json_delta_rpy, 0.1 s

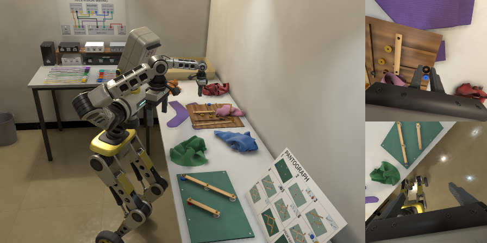R 330 -268 422, 0 0 -100, 0 -100 0, 110. L 206 644 109, 0 0 -100, -53 85 0, 19. Base. Camera 783 -1176 999, -31 80 -51, 92 38 5

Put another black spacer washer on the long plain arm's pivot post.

{"left": {"position": {"x": 10.9, "y": -15.7, "z": 8.5}, "rotation": {"roll": 0.3, "pitch": 0.0, "yaw": -2.6}, "grip": 0.12}}
